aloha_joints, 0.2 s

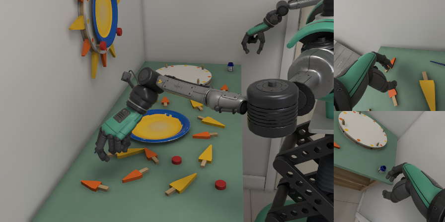R joints 67 117 -66 128 90 -39 12, 399 -424 102, 0 0 -100, 100 9 0, 34, tips 15 22 124, 24 72 126, 7 71 125, -10 40 66, -21 39 60. L joints 89 84 -84 104 48 -78 93, 519 507 76, 11 -1 -99, -43 -90 -3, 43, tips 15 -18 124, 23 -75 126, 6 -76 125, -10 -40 66, -22 -39 60. Torso joints 191. Base. Camera 18 1131 603, 42 -78 -46, -89 -46 -3
[1.560, 1.466, -1.465, 1.822, 0.842, -1.368, 1.625, 0.45, 0.015, -0.018, 0.124, 0.023, -0.075, 0.126, 0.006, -0.076, 0.125, -0.010, -0.040, 0.066, -0.022, -0.039, 0.060, 1.165, 2.050, -1.148, 2.242, 1.570, -0.681, 0.217, 0.36, 0.015, 0.022, 0.124, 0.024, 0.072, 0.126, 0.007, 0.071, 0.125, -0.010, 0.040, 0.066, -0.021, 0.039, 0.060, 0.191, 0.000, 0.000, 0.000]

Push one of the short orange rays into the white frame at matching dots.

[1.550, 1.557, -1.455, 1.845, 0.896, -1.217, 1.417, 0.44, 0.015, -0.018, 0.125, 0.023, -0.075, 0.125, 0.006, -0.076, 0.125, -0.010, -0.040, 0.066, -0.021, -0.039, 0.060, 1.165, 2.050, -1.147, 2.242, 1.569, -0.681, 0.217, 0.35, 0.015, 0.022, 0.124, 0.023, 0.072, 0.125, 0.007, 0.071, 0.125, -0.010, 0.040, 0.065, -0.021, 0.039, 0.059, 0.191, 0.000, 0.000, 0.000]
